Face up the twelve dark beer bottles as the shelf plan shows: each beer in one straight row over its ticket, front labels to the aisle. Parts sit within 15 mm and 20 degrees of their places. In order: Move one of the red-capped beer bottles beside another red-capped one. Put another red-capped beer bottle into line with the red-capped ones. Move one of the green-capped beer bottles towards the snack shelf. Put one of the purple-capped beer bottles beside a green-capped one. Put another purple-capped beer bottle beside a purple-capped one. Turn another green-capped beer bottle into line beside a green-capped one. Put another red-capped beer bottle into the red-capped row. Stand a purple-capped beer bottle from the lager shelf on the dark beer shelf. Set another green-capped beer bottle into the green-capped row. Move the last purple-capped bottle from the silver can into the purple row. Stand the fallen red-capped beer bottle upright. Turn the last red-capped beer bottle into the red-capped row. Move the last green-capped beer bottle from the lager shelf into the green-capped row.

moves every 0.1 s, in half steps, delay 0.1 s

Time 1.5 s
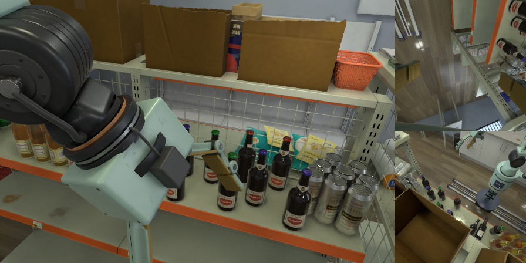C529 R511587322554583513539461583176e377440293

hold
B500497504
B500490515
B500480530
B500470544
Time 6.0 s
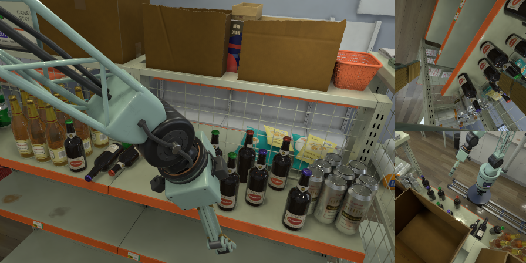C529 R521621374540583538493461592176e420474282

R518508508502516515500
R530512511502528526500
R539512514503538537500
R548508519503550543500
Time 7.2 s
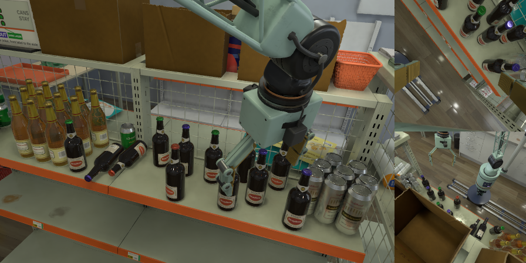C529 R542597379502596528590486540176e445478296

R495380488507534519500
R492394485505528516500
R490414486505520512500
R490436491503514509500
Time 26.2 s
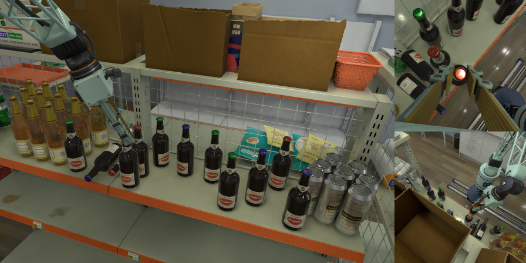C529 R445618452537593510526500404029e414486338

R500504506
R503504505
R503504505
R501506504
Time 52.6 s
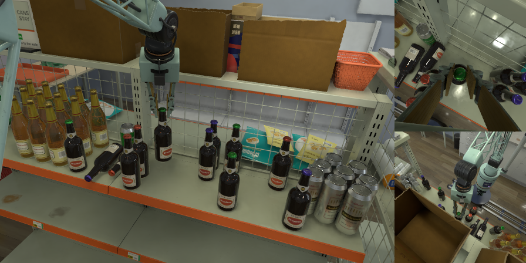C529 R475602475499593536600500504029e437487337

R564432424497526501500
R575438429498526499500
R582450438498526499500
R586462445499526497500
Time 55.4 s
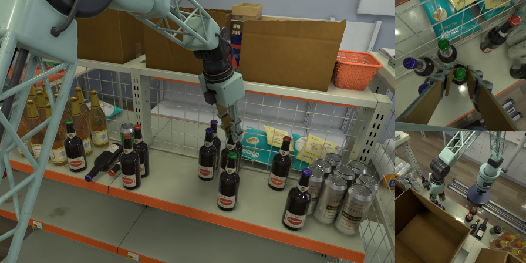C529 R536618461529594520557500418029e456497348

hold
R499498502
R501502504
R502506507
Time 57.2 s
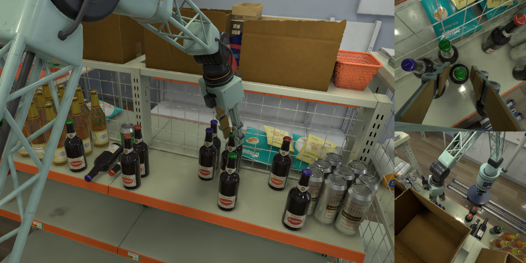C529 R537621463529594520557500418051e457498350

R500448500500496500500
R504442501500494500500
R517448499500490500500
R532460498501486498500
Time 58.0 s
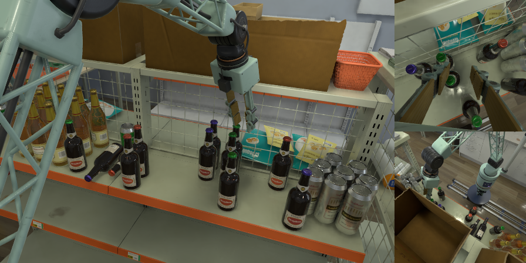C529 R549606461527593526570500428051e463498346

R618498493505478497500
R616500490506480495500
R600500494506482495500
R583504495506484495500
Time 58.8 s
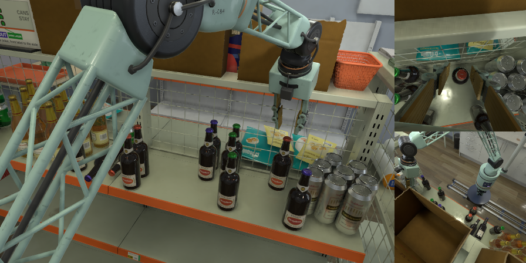C529 R584606458521591535585501447051e485508347

hold
hold
R498520499
R498542499
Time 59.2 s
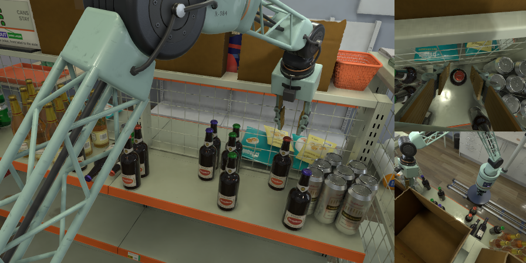C529 R585606458522591535585500447051e484507347

R499558502
R500556500
R500542500501500498500
R501530498501500498460
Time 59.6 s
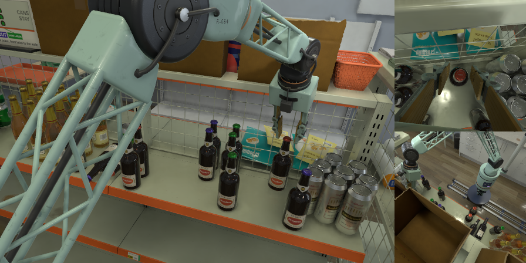C529 R584616459522591535585500447051e485509348

R498516499500500500460
R500510500500500500460
R500504500498500499460
R500500500498500499464
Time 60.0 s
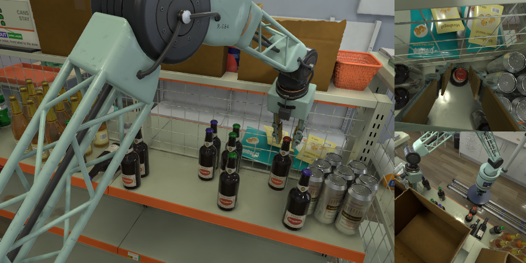C529 R584621459522591535585500447036e486509348

hold
hold
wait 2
R500490500
R500476500
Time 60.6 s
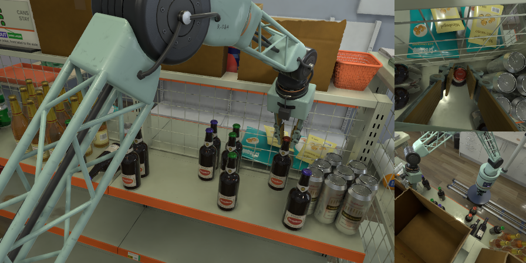C529 R584621459522591535585500447029e486510349

R500448500
R498422499
R490396497
R482384497503498499500
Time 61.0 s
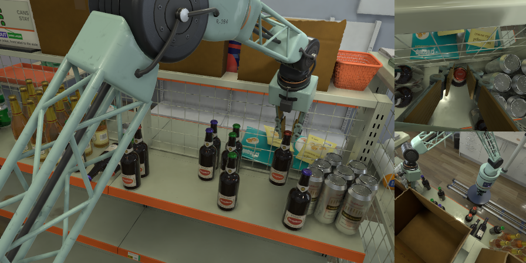C529 R584610459522591534585500447029e484507347

R470378497
R463386499501496498500
R449392501
R439396502
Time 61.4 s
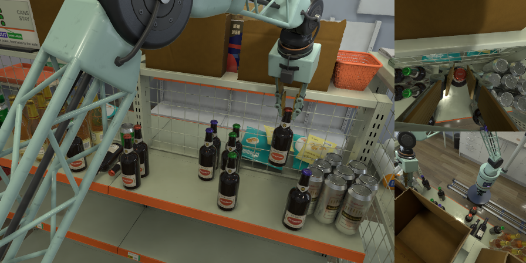C529 R578587458522591535586499448029e477502343

R426404502502498501500
R422414503502496501500
R416424507
R415432511500496500500
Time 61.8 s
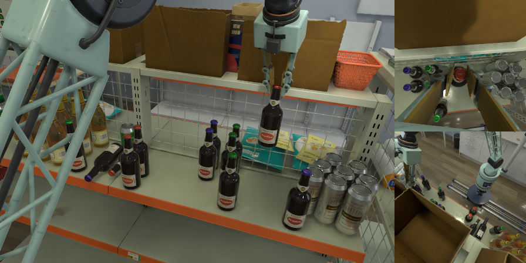C529 R563569459521591536586500450029e467496339

R416450514
R417470516499496502500
R417486518501496503500
R416494520501496503500
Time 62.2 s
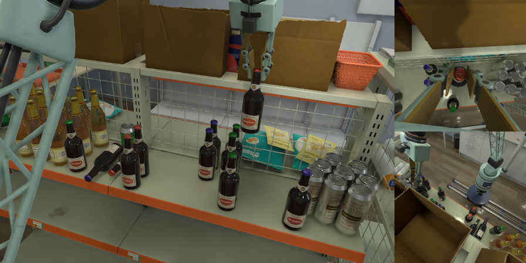C529 R546561462521591536587499451029e458492337

R416494520
R418496522499496502500
R419498523
R421496525499496502500
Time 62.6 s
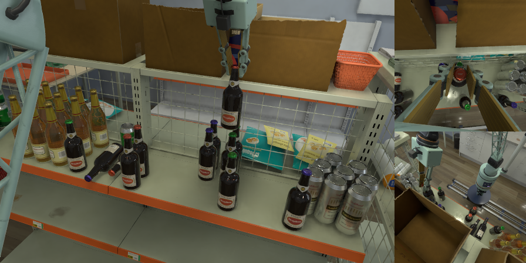C529 R529561467520591537588499453029e450489336

R421494525499496502500
R420496527499496502500
R420498527501496503500
R421498530501496503500
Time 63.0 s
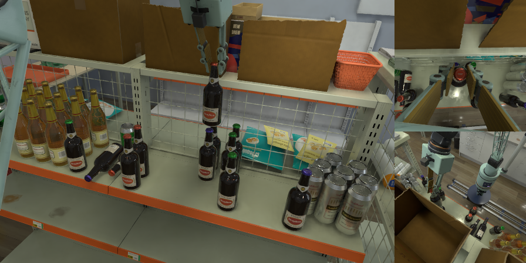C529 R515561473520591536589499454029e445488336

R423516530501496503500
R424538535499496502500
R423560537
R423568537499496502500
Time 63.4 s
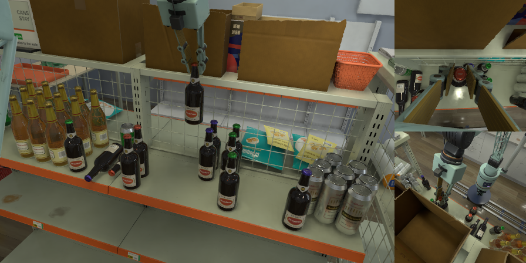C529 R500565479519591537590499456029e439488338

R425576537499496502500
R427578538499496502500
R428578542499496502500
R432578544499496502500
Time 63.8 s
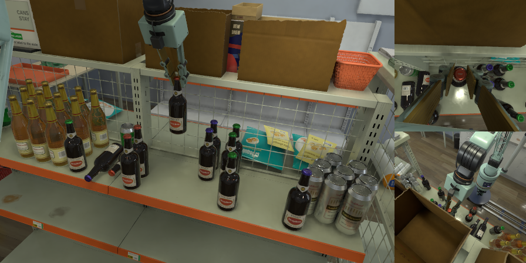C529 R484581488519591538591499458029e435490344

R439580542499496502500
R446582538501496503500
R457584531501496503500
R465584525
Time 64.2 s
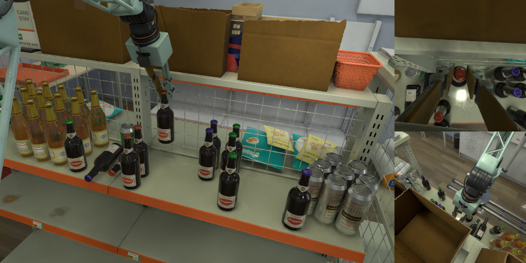C529 R472598497518591538592499460029e431494353

R475574519499496502500
R483558514
R492536506
R497520501
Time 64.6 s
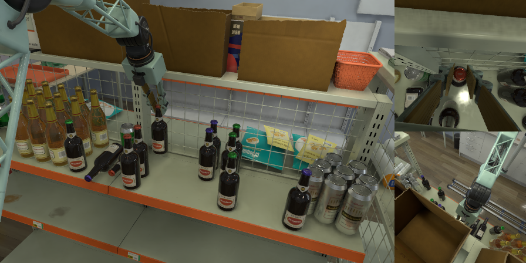C529 R466616502516591539592500462029e431498361

hold
R501498498
hold
hold
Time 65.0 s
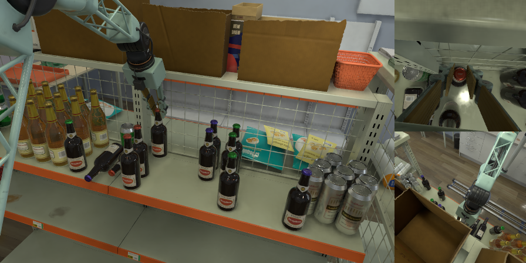C529 R466618502516591538593500462029e431499361

hold
hold
hold
R495498503
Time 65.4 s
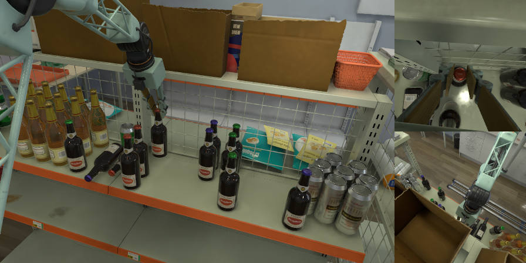C529 R466618502516591538592500462029e431499361

R492500506
R489504507
R489504507
R489502507
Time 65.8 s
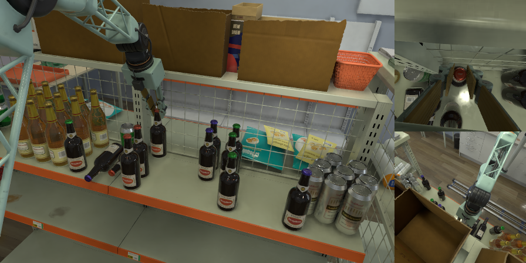C529 R465619503516591538592500462029e431499362

R490500505
R490500505
R490502505
R494502505
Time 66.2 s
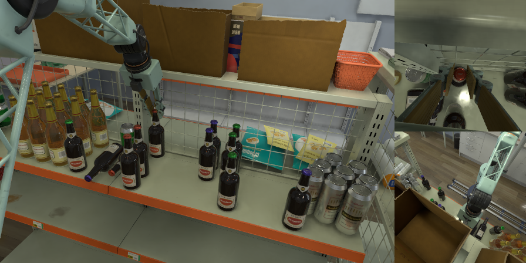C529 R462620505516591538592500462029e430500364

R497506501500500500522
R500504500
hold
hold
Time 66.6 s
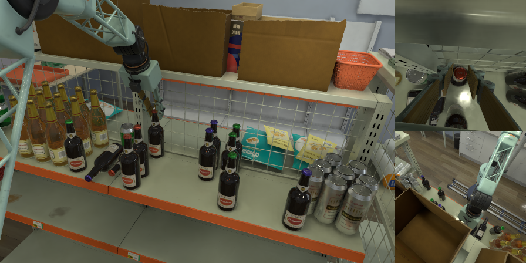C529 R462621506516591539592500462049e429501365

hold
hold
R500486500
R500468500
R499450497498498499500
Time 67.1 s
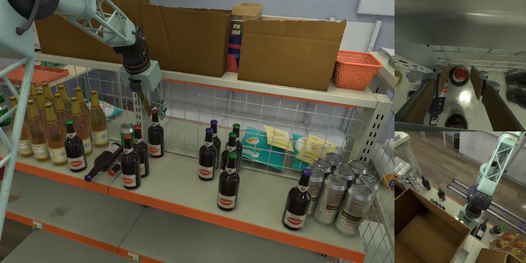C529 R462619506516591539592500462051e429500364

R499448497
R492462493
R482478484497498501500
R470492474
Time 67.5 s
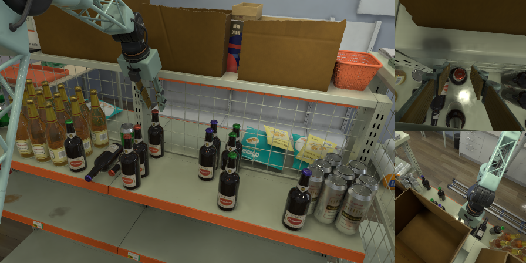C529 R461611505516591538593500463051e429499362

R463494463497496501500
R451496449496496501500
R445496443495496503500
R439500439495498503500
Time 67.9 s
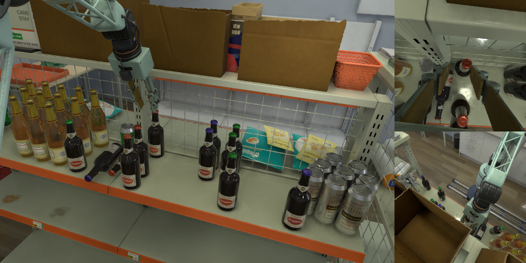C529 R454609498514592537594500465051e425495355

R439498439495498503500
R439502439493496502500
R439506439493496502500
R439516439493496502500
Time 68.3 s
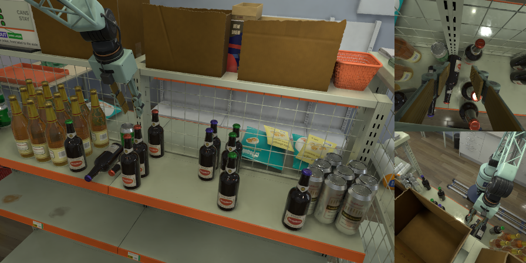C529 R439609484513593536595499467051e419488343

R438526439492496504500
R439542439
R439556439492496504500
R439566439
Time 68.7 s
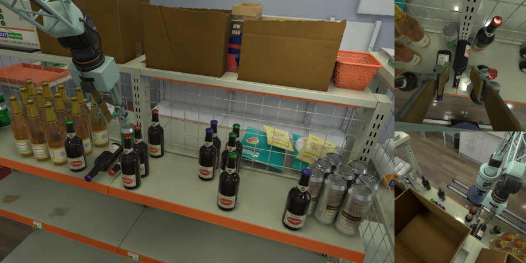C529 R428614473512593534595500469051e416486338

R439572439493496502500
R439576439493496502500
R439582441492496504494
R448584446
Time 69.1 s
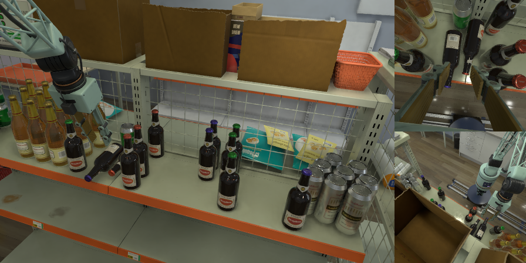C529 R414631460510594531596499472051e410485336

R456580455495498503500
R468562467495496503500
R476542476
R490520486
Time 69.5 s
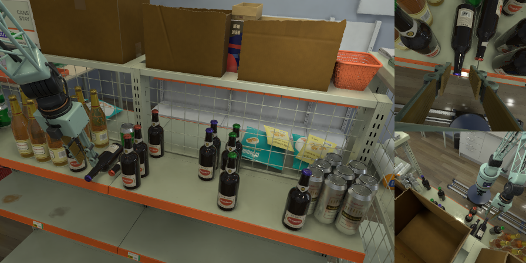C529 R405646451509595529596499473045e407487339

R495508494
hold
hold
R499524502
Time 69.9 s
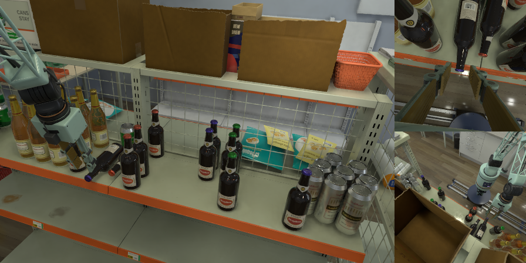C529 R404647450508595529596500474045e407487339

R501550504
R503570505
R501566503
R500552500
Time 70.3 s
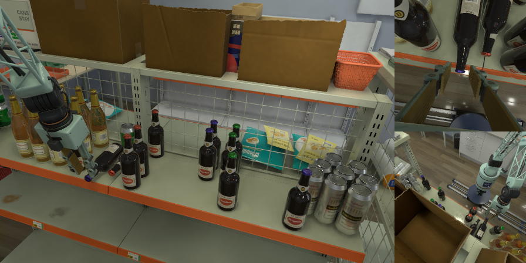C529 R405658451508596528596499474045e406491348

R500538500500502500460
R500520500502502501460
R499510502502500501460
R500504500500500500460
